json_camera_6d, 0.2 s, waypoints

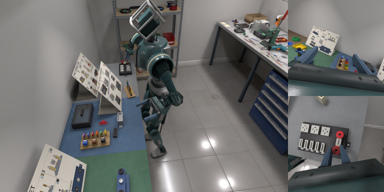R -191 -412 1930, -34 83 43, -49 -55 67, 24. L -12 91 998, -91 35 -24, -42 -62 67, 110. Base. Camera 1029, -4 -76 -65
{"right": {"position": [-0.191, -0.412, 1.930], "rotation": [-0.802, -0.020, -0.597, -0.488, -0.554, 0.675], "gripper": 0.024}, "left": {"position": [-0.012, 0.091, 0.998], "rotation": [-0.082, -0.706, -0.704, -0.417, -0.617, 0.667], "gripper": 0.110}, "base": [0.000, 0.000, 0.000]}

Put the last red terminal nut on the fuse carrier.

{"right": {"position": [-0.192, -0.408, 1.935], "rotation": [-0.802, -0.020, -0.597, -0.488, -0.554, 0.675], "gripper": 0.019}, "left": {"position": [-0.012, 0.091, 0.998], "rotation": [-0.082, -0.706, -0.704, -0.417, -0.617, 0.667], "gripper": 0.110}, "base": [0.000, 0.000, 0.000]}
